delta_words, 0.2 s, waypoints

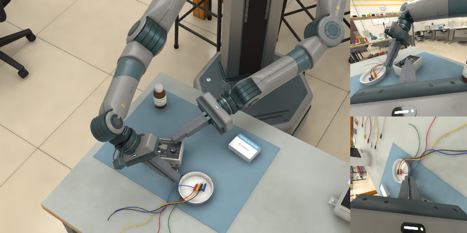R -59 1220 680, 64 75 -18, -74 66 13, 5. L -53 1195 798, -84 16 -52, -52 0 85, 0. Camera 1254, -4 81 59, 100 5 0

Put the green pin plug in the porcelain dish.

R right 25 up 13 near 19 tipnear 1 cw 5 tipright 1 close 4 L right 2 down 20 near 1 tipaway 2 tipright 3
